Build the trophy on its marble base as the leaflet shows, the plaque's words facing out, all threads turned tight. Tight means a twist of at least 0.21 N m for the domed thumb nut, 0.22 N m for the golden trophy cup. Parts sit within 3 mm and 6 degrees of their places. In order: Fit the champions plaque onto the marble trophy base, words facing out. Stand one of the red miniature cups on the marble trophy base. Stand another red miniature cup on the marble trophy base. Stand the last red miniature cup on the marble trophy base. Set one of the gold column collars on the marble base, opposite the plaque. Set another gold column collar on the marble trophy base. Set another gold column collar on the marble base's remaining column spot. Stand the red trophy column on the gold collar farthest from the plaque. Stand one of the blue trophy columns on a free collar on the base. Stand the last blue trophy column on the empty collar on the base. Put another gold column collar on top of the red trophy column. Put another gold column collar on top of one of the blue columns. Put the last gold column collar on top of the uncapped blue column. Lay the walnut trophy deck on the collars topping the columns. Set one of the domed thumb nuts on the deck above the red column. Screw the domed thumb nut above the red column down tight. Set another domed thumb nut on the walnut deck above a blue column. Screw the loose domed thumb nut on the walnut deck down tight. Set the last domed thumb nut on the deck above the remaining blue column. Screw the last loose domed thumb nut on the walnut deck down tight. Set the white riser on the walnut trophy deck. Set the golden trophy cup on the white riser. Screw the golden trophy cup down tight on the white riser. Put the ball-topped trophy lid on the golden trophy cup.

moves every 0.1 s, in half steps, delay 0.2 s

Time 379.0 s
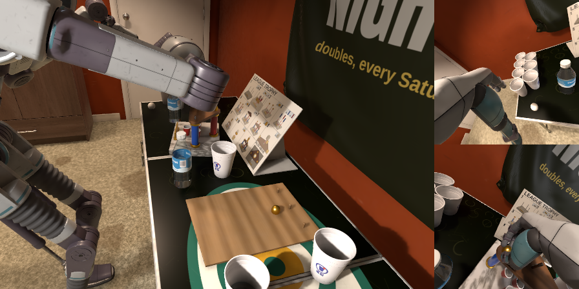C531 R478610543501600501598498521013t521543652i533573653m508581655e490557428 L392584595501600502431502427119t521514652i530370654m506370654e283589538

Rt509527490i499492498m500475490
hold
hold
R497500497499528502500e494484527
R498500499499546502500m497474489e490472547
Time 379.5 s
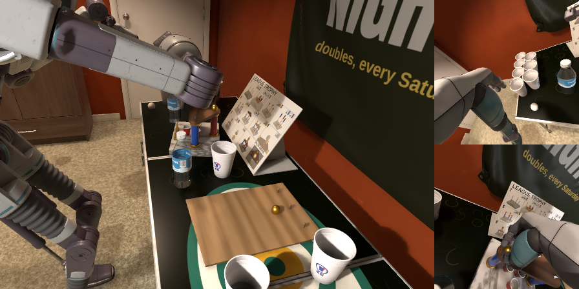C531 R478610543502600500600498497014t520543652i534572654m510582656e486558435 L392584595501600502431502427119t521514652i530370654m506370654e283589538

R498500499498536499500
R495500496498516501500t502523491i498494497m497472487
hold
Rt498520492i499496498m496472487
Rt498516494i499497498m496479491
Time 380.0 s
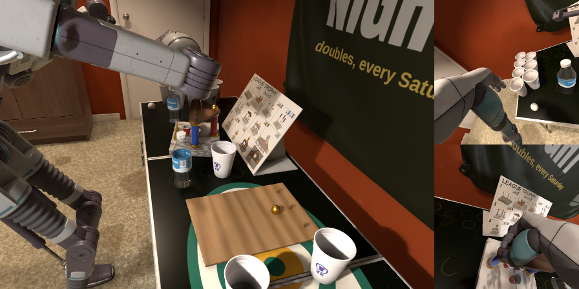C531 R479610544502600500597498475007t528547651i533569653m511582656e484554441 L392584595501600502431502427119t521514652i530370654m506370654e283589538

Rt499505498i500499500m498492498
Rt501500500i500500501m501500500
Rt500499500i500501500m501500500
Rm501500499
Rt499499500i500500499
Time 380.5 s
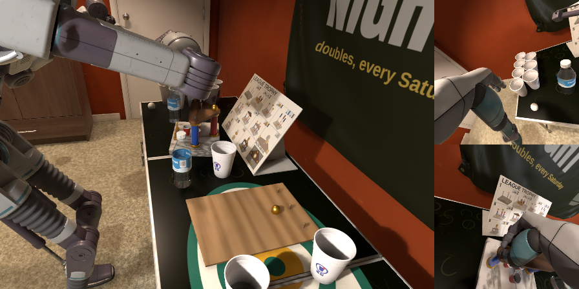C531 R479610544502600500597498475010t528546652i533570653m512584657e484554441 L392584595501600502431502427119t521514652i530370654m506370654e283589538

Rt499497500i499501500m500501499
Rt497490501i500508501m499503499
R497500497500500500500t495486501i500514501m498503498
Ri500515500m498502497
Rt496493501i500510500m497499499
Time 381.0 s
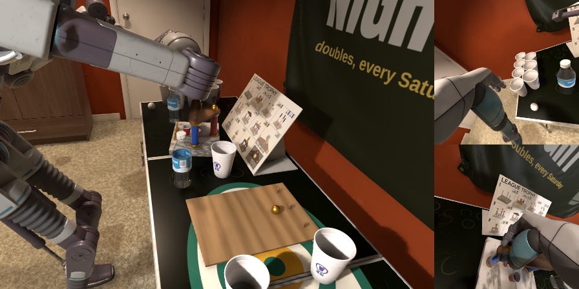C531 R478610543501600500597498474022t527540652i534577654m512588656e484555441 L392584595501600502431502427119t521514652i530370654m506370654e283589538

R500502500i500502501m498497500
R500502500500494500500i500498501e507490496
R500500500500460500500e528472469
R498498499500424500500i500498500
R499498496500404500500e557452415
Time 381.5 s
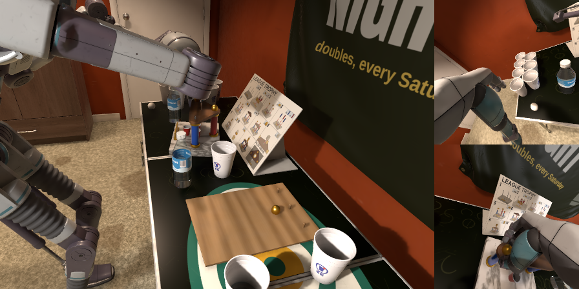C531 R478610543502600500598498479036t522531653i534587655m509587654e485554441 L392584595501600502431502427119t521514652i530370654m506370654e283589538

R500500494501400502500m500499500e555450406
R501500496501400502500
R501498498501406502500e539458413
R501500498501440502500
R502496499504476501500
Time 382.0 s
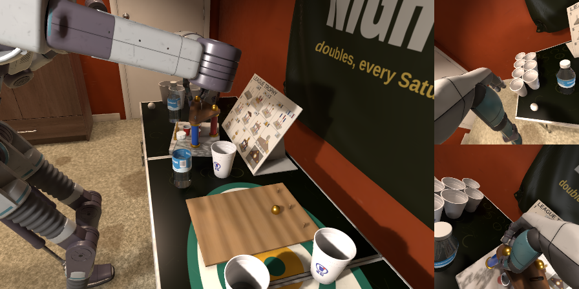C531 R478610543502600500580499559035t522531653i534586655m509586655e497542422 L392584594501600502431502427119t521514652i530370654m506370654e283589538

hold
hold
hold
hold
R500502500
hold
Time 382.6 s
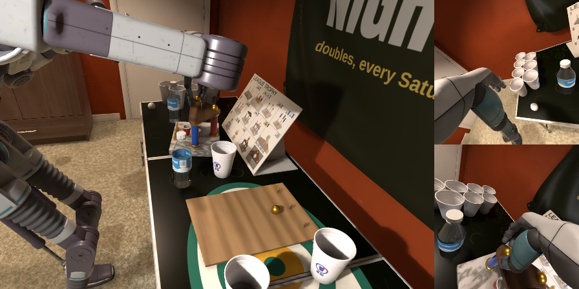C531 R478610543501600501568498573034t522531653i534586655m509586655e500539415 L392584595501600502431502427119t521514652i530370654m506370654e283589538

R500502500
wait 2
R506500495
R509500492t500502500i500498500m500498500
R508500494t500505500i500494500m500495500
R503500497t500509500i500491500m500491500
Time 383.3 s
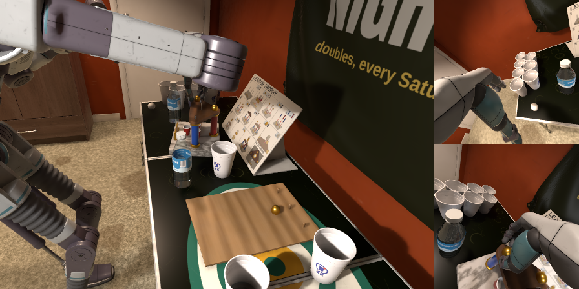C531 R478610542501600501568498573034t522531653i534586655m509586655e500539414 L392584595501600502431502427119t521514652i530370654m506370654e283589538

Rt499511500i500489500m500490500
Rt499510500i500494500m500495500
Rt500501500i500498500m500499500
Rt501512496i499494498m500495497
Rt503523492i498488496m499489495
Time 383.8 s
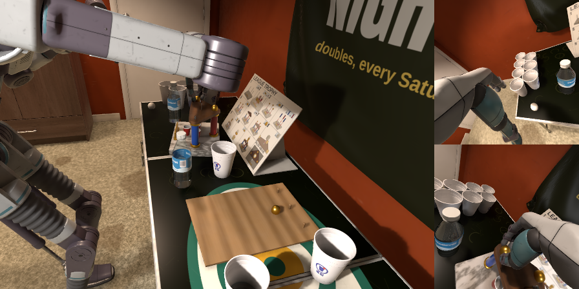C531 R479610541501600502568498573018t521538654i534577655m509577655e501539413 L392584595501600502431502427119t521514652i530370654m506370654e283589538

Rt504532487i497484494m499485493
hold
Rt503532488i497483494m499485494
Rt503531488
hold
R502498501499506502500
R500500500499534502500e491510529
R499500502500560500500
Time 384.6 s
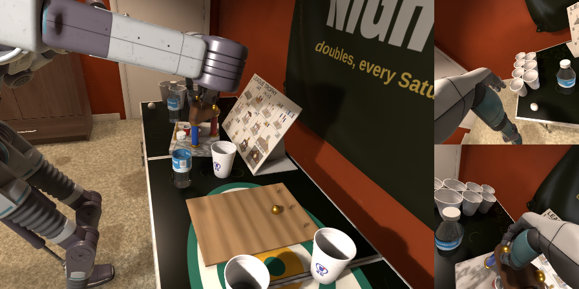C531 R479610541501600502568498573015t522539653i534575655m508575654e501539413 L392584595501600502431502427119t521514652i530370654m506370654e283589538

R498498501499548498500
R500498500498522499500t508532488
hold
Rt512531488i497486495
R501498498500506500500
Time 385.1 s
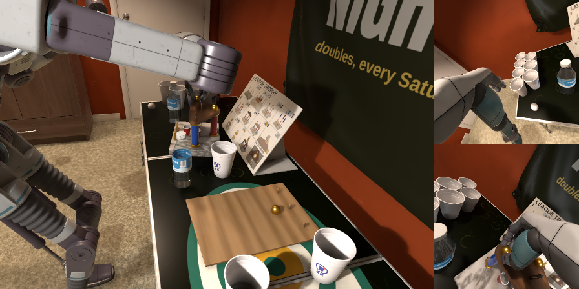C531 R479610542501600501587498549014t516540653i534573654m508576655e498544420 L392584595501600502431502427119t521514652i530370654m506370654e283589538

R500500500500532500500e488510528
R500500500500554500500
R498498499498544499500t514531489
R499498498498520499500
Rt519530489i496488495m499482492
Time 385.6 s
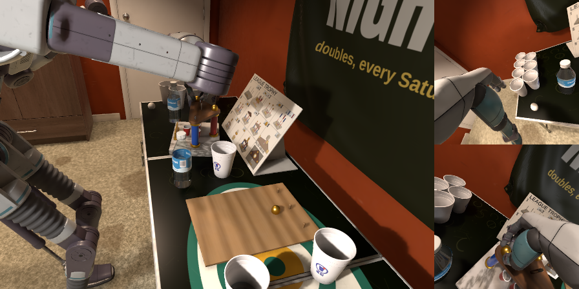C531 R479610542501600501595499531013t513541652i535572654m509577655e495546425 L392584595501600502431502427119t521514652i530370654m506370654e283589538

hold
R501498498500506500500t520529490
R501498498500526500500
R499498498499544502500t521529489e477516541
R498498499498536501500
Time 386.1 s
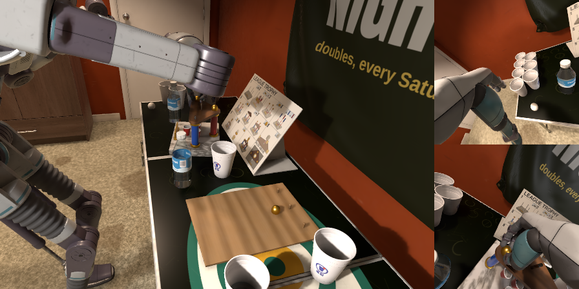C531 R479610542502600501597498523013t513541652i535572654m509578655e494547428 L392584595501600502431502427119t521514652i530370654m506370654e283589538

Rt523530489
hold
R499498496500504500500t524531488i495486494m499480491
Rt515524492i497489496m499485494
Rt506508499i499496499m499495499
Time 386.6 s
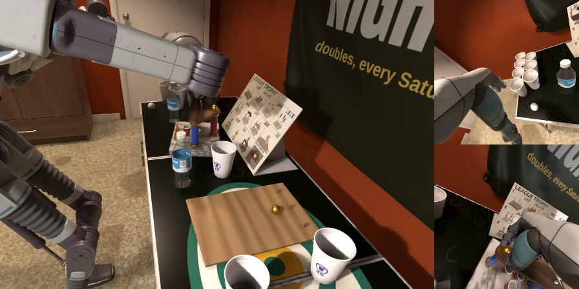C531 R479610542502600500600498504014t513541652i535572654m509578655e491549433 L392584595501600502431502427119t521514652i530370654m506370654e283589538

Rt500499500i501500500m499500500
R499500498i500501500m500501500
Rt501499500
Ri499501500m500501500
Rt501497500i499502500m500503500
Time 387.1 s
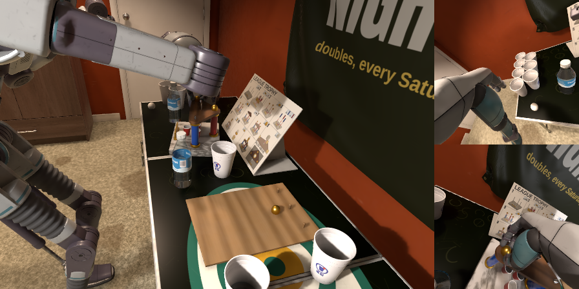C531 R479610542502600500600498502017t512539652i537574655m509580656e490550433 L392584595501600502431502427119t521514652i530370654m506370654e283589538

Rt503493500i499508499m500506499
Rt506490500i498512499m500508499
Rt506492501i498513499
Rt505496501i498506500m500502500
Ri499500501m500499500
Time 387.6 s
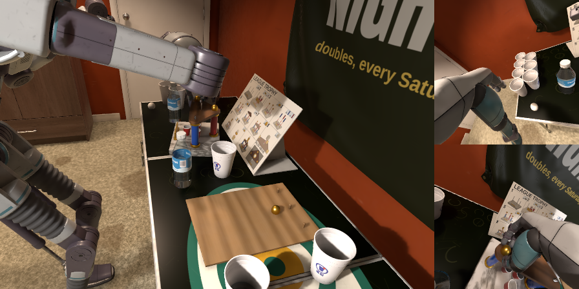C531 R479610542502600500600498502030t515533652i535582654m509586655e490550434 L392584595501600502431502427119t521514652i530370654m506370654e283589538

R500498500t502501500
R500488500
R502474499
R507452490500498500500
R514438475500494500500t501498500i500502500m500501500
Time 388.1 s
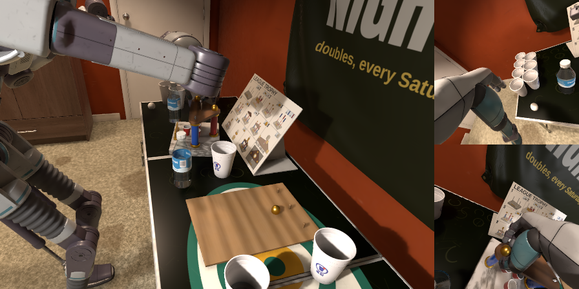C531 R479609542502600500600498502037t521529653i533587655m509587655e490550434 L392584595501600502431502427119t521514652i530370654m506370654e283589538

R529440444500486500500i500503500m500502500e539460434
R544458415500480500500e548462397
R559476393500476500500t500499500e548468362
R565490382499472502500e539474343
R568494376499472502500e530472331
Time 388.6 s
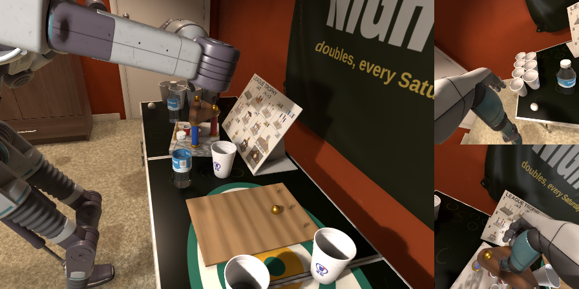C531 R484596532502600500599498511041t522528653i533589655m509589655e498542421 L392584595501600502431502428119t521514652i530370654m506370654e283589538

R566496376499472502500e516472327
R566496376499472502500e502472327
R566494378500472500500e489468330
R566498378500470500500e476470330
R566502378499470502500e465472339
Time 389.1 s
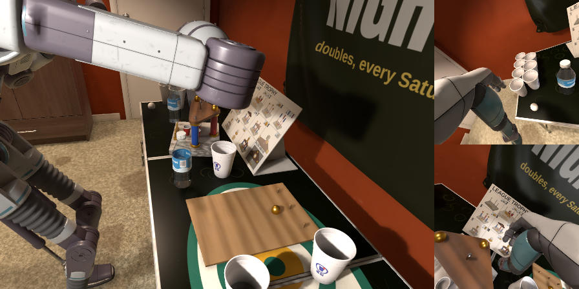C531 R502594500502600501593498536041t521527653i533589655m509589655e504534378 L392584595501600502431502428119t521514652i530370654m506370654e283589538

R565514380499472502500e456478349
R562526383500472500500e447482363
R562540385500472500500e443488378
R563548387502472501500e442488393
R563556387501472502500e444488408
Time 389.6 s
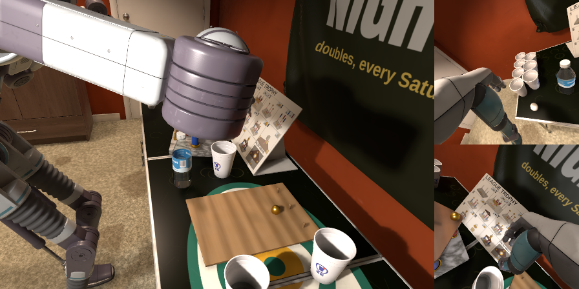C531 R519597468502600500581498559041t521527653i533589655m509589655e495528337 L392584594501600502431502427119t521514652i530370654m506370654e283589538

R562554389500472500500e448486422
R562552389500474500500e454484436
R559556388499474502500e462486447
R559548394500474500500e470486460
R555548400500474500500e479484473
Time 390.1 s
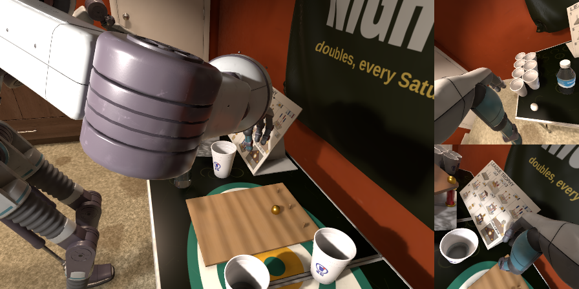C531 R535610439501600501563499578041t521527653i533589655m509589655e481524314 L392584595501600502431502427119t521514652i530370654m506370654e283589538

R553550405500476500500e486494483
R550558411500476500500e488514490
R536572429500482500500e496532501
R525574457500488500500
R510570480
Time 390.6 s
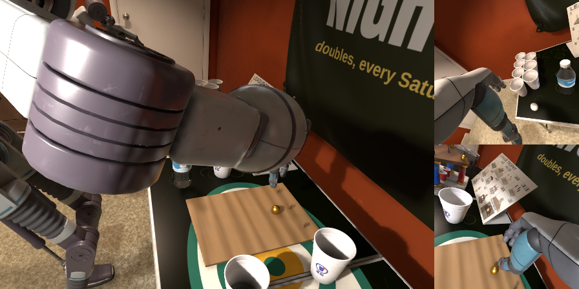C531 R549624413500600501544499590041t521527653i533589655m509589655e476523307 L392584595501600502431502427119t521514652i530370654m506370654e283589538

R504552495
R500528500
hold
hold
hold
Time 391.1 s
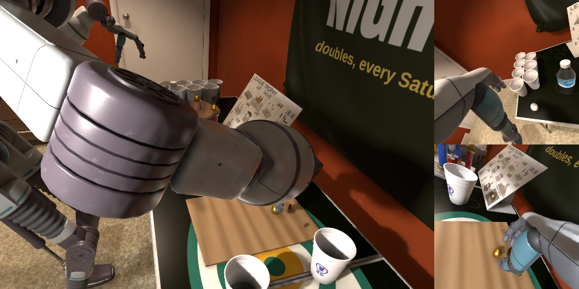C531 R552639407500600502539499592041t521527653i533589655m509589655e476531310 L392584595501600502431502427119t521514652i530370654m506370654e283589538

hold
R493516504
R486530506
R486538506
R495532503e504508507
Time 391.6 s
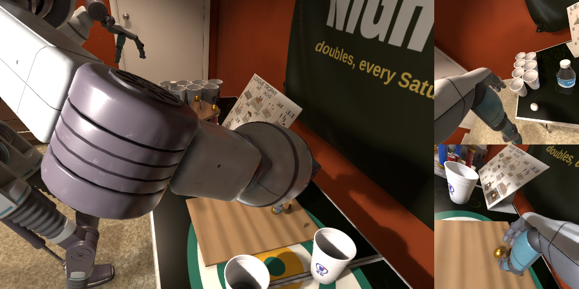C531 R551641407500600501539499592041t521527653i533589655m509589655e476532310 L392584595501600502431502427119t521514652i530370654m506370654e283589538

R498522501
hold
R500500500
Rt500502500i500497500m500498500
Rt500505500i500494500m500494500
Rt500509500i500491500m500491500
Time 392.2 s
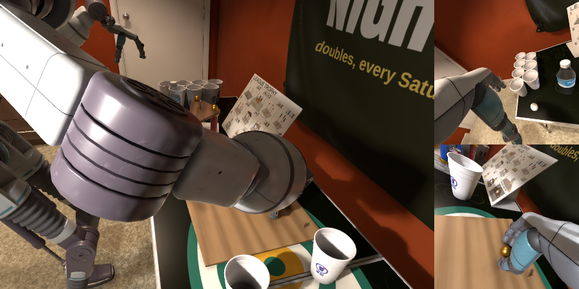C531 R550647408500600501539499592041t521527653i533589655m509589655e477534311 L392584595501600502431502427119t521514652i530370654m506370654e283589538

Rt500511500i500489500m500490500
Rt500511500i500494500m500489500
Rt500503500i500493500m500495500
Rt500501499i500497499m500499499
Rt500508497i499494498m500496497
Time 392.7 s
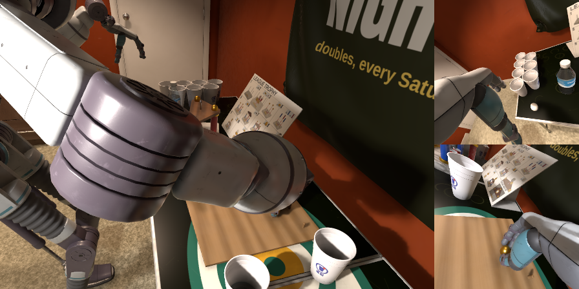C531 R550647408500600501539499592021t522537654i533578655m509579655e477534311 L392584595501600502431502427119t521514652i530370654m506370654e283589538

Rt501516495i499493497m499494496
Ri499494498
Rt501511497i499496498m500495498
hold
hold
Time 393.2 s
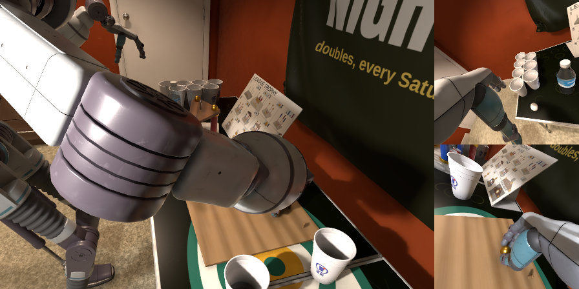C531 R550647408500600501539499592018t521538653i534576654m509578654e477534311 L392584595501600502431502427119t521514652i530370654m506370654e283589538

R500482500
R499460502
R496428505
R487406517500498500500e492454479
R470406539500494500500t502511497i500495499e496452484
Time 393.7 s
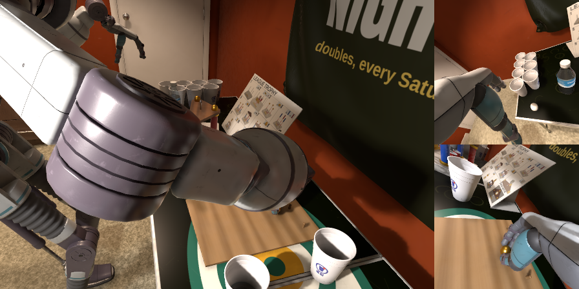C531 R550643408500600501539499592018t521538653i533576654m509578654e477532310 L392584595501600502431502427119t521514652i530370654m506370654e283589538

R447422566500492500500t502513497i500494499m499493498e505462497
R428444587499490502500t502515496i499493498m499493497e514474510
R421452602500490500500t502516496i499492498m499492497e522482523
R415462608500488500500i498491498m500491497e528488531
R413462608499488502500t502516495e534490539
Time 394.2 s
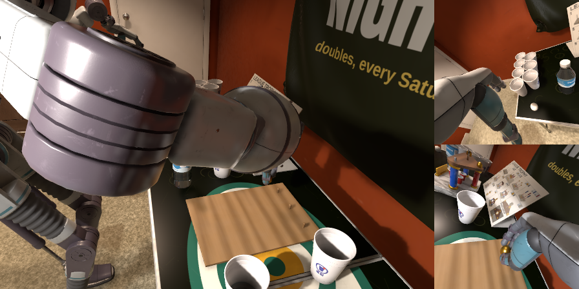C531 R540622420501600501534498594018t522538653i534576654m509578654e477522308 L392584595501600502431502427119t521514652i530370654m506370654e283589538

R414462606501488502500e535496544
R413462608502488501500e537500551
R413462608502488501500e541500558
R413462608499488502500e544500568
R413462608499488502500e545502574
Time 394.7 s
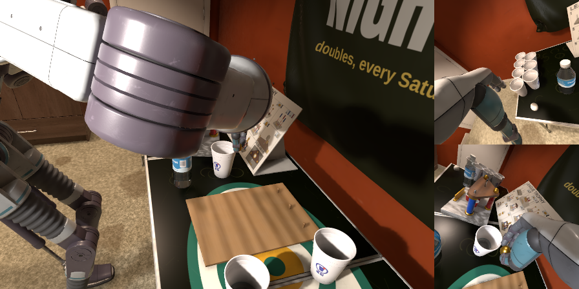C531 R517612448501600501524498597018t522538653i533576655m509577654e485520318 L392584595501600502431502427119t521514652i530370654m506370654e283588538

R415458608502486501500e544502582
R414462606502486501500e543504588
R415462604502488501500t501511497i499495498m499494497e540502596
R424470592502490501500e534502589
R438486575500492500500m499494498e526506581
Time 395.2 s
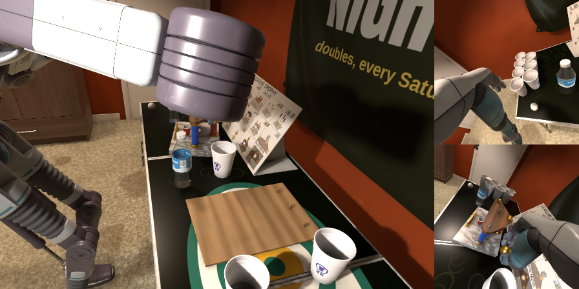C531 R494602476500600501513499599018t522538653i533576655m509577654e497521339 L392584595501600502431502427119t521514652i530370654m506370654e283589538

R462500549500494500500t501512497i499494498
R482506526t501511497
R494508505t501512497
Rt501511497
R501500498
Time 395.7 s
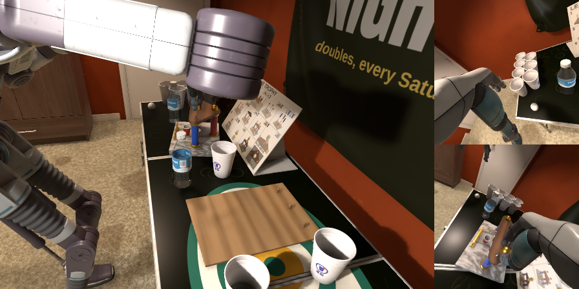C531 R481599494500600501506499600018t522538653i533576655m508577655e503522357 L392584595501600502431502427119t521514652i530370654m506370654e283588538

hold
R500502500
R498510499
R496520499
R496526499
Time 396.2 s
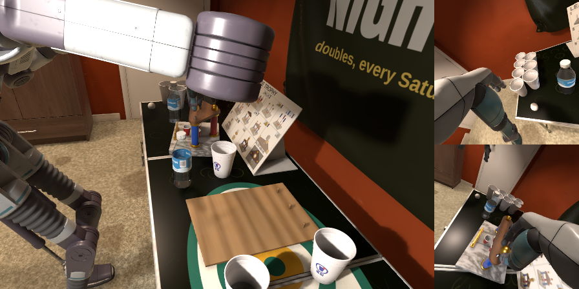C531 R480599494500600502506498600018t522538653i533576654m508577655e503523357 L392584595501600502431502427119t521514652i530370654m506370654e283588538

R498524499
R498518501
R499512502
R501508502
R501506502
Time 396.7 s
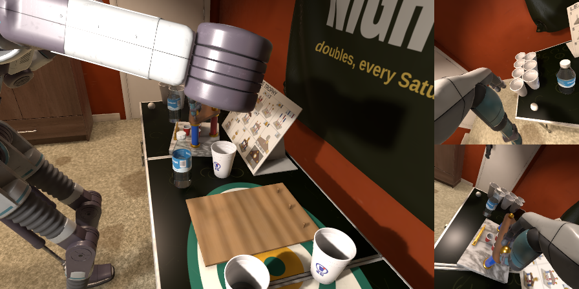C531 R480605493500600501507499600018t522538653i533576654m508577655e502527357 L392584595501600502431502427119t521514652i530370654m506370654e283588538

R501506502
R502506501
R502506501
R500506500
R498508499
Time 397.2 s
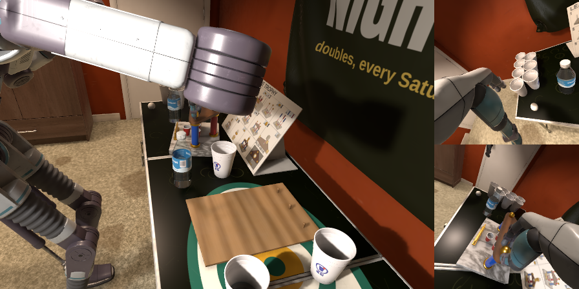C531 R480607494500600502506498600017t522539653i533576654m508577654e502528357 L392584595501600502431502427119t521514652i530370654m506370654e283588538

R498508499
R500506500
hold
hold
R498500499500530500500e496526499
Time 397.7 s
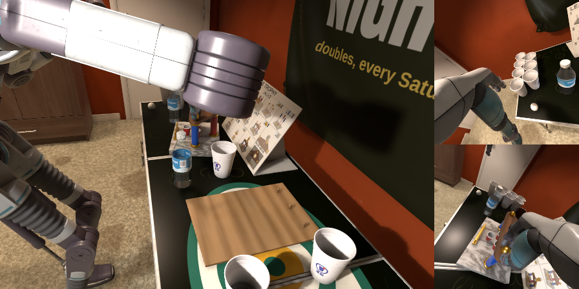C531 R480609494500600502506498600017t522538653i533575654m508577655e502529357 L392584595501600502431502427119t521514652i530370654m506370654e283588538

R496500499498562499500
R496500499500580500500t501512497m500493497
R498500501500590500500t502513497i499494499m500491497e488578540
R498500501500602500500t502516496i499492498m500489496
R498500501499610498500e492576598
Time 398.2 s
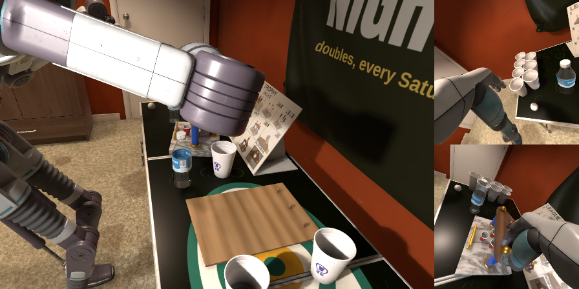C531 R480609494500600501541499591017t521539652i533575654m508578655e500539358 L392584595501600502431502427119t521514652i530370654m506370654e283589538

R498500501499608498500
R498500501499590498500e486560602
R498500501497572497500
R498500501496562499500e485536577
R496500501498558499500e511474576
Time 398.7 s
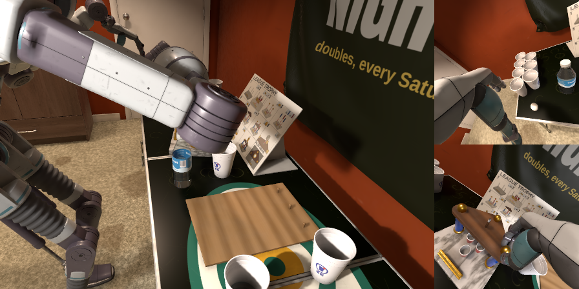C531 R480609494500600502597499525017t521539653i534575655m509578655e497558379 L392584595501600502431502427119t521514652i530370654m506370654e283589538

R496500501498554499500e537404580
R498500501496550499500e542380582
R498500499496548501500e529394576
R498500499498548501500e518416566
R498500499499560502500e508422569
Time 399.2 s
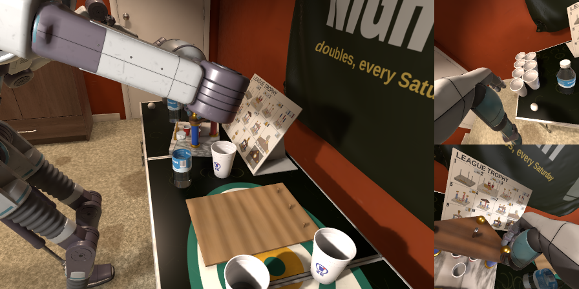C531 R480609495502600501597498474016t521540653i534575655m509578655e500547398 L392584595501600502431502427119t521514652i530370654m506370654e283588538

R498500499499582504500e500426577
R498500499497580503500e495442565
R498500499498546501500
R498500499498514501500
hold
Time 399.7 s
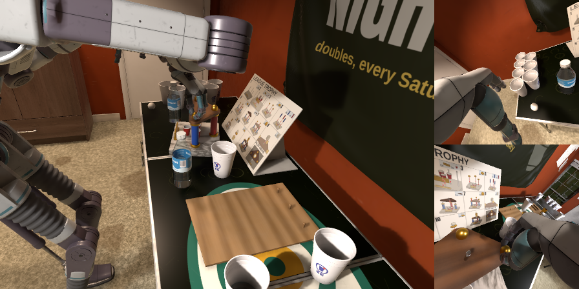C531 R480609495501600500565499424016t522539653i534575655m509578655e502528416 L392584595501600502431502427119t521514652i530370654m506370654e283588538

hold
R498500499499504502500t501509498i499496499m500494498
R498502499499506502500t500501500i500499500m500499500
R498502499500502500500t500499500i500501500m500501500e501488504
R496500499500488500500e505470506
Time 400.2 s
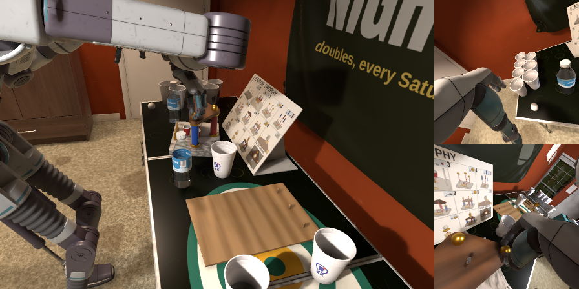C531 R480608495501600499559498420017t522539653i534575655m509578655e502528417 L392584595501600502431502427119t521514652i530370654m506370654e283588538

R496500499500448500500t500499500i500501500m500501500e509450492
R498502499500408500500i500501500m500501500e514432473
R499498498500388500500t499496500i499503500m500505500e516418455
R497498497500384500500t499493499i499508499m500507499e516420438
R499496498502384501500t499494500i499508499m500505500e513422422
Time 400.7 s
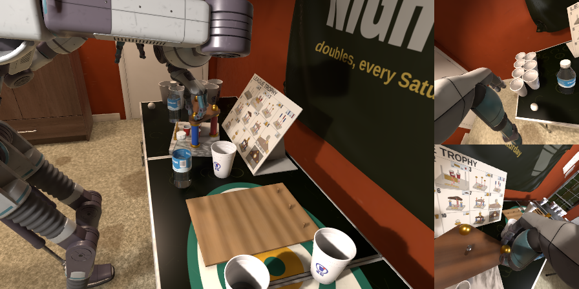C531 R480609495501600499582498443022t522537653i535579655m509580655e504518416 L392584595501600502431502427119t521514652i530370654m506370654e283589538

R499500496502384501500t500497500i500505499e512426405
R501496496502382501500i500501500m500499500e507428392
R501498496501384502500i500499500e501436392
R501496496501390502500e495438405
R501498496503394503500i500499500e490436430
